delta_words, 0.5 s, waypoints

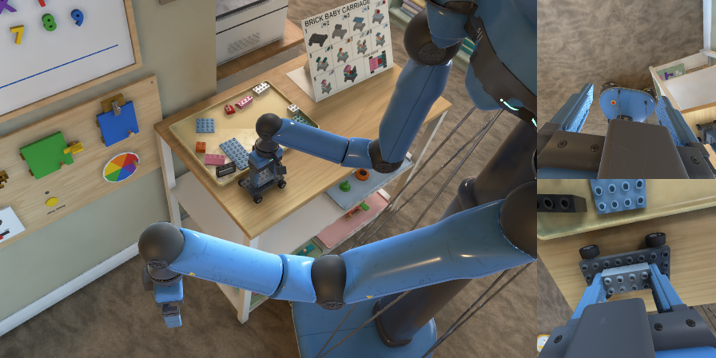R 74 1106 850, 0 100 0, 77 0 63, 63. L -124 893 362, 0 100 0, -16 0 99, 94. Base. Camera 1155, 7 79 60, 100 -8 0

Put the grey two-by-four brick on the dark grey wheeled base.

R right 2 down 17 away 1 tipright 1 close 10 L left 2 down 1 away 1 tipaway 0 B500500500
